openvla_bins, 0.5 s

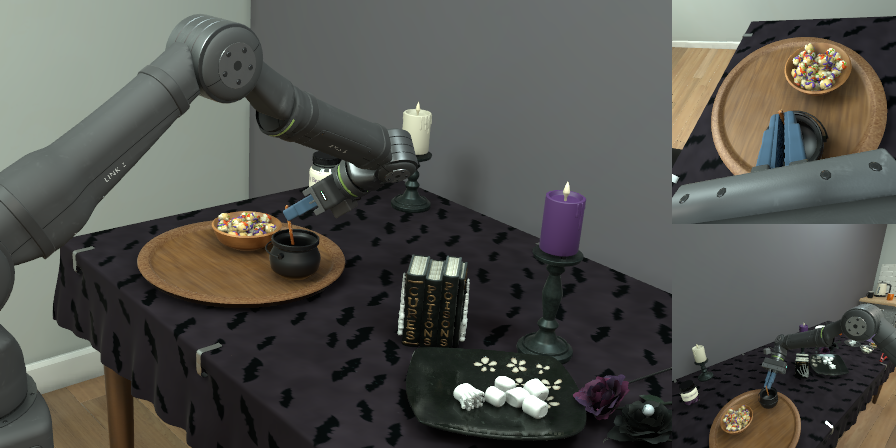R -74 -21 1663, -74 40 54, 45 -31 84, 5. Camera 1486, 4 -93 -37

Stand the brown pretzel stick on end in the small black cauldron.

123 157 143 128 128 128 13
